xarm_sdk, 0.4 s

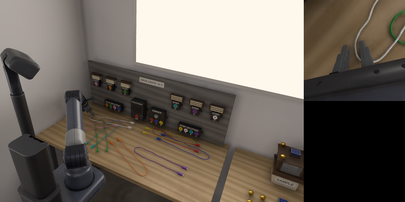R 618 381 25, 41 -23 -88, -50 -86 -1, 22. Base. Camera -561 -721 1037, 78 38 -49, 46 -89 4
arm.set_servo_cartesian([618.2, 381.1, 25.3, -179.5, -28.2, -30.4])
arm.set_gripper_position(173)
base.move(0.0, 0.0, 0.0)

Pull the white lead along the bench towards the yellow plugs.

arm.set_servo_cartesian([619.0, 380.7, 10.6, -179.4, -28.2, -30.6])
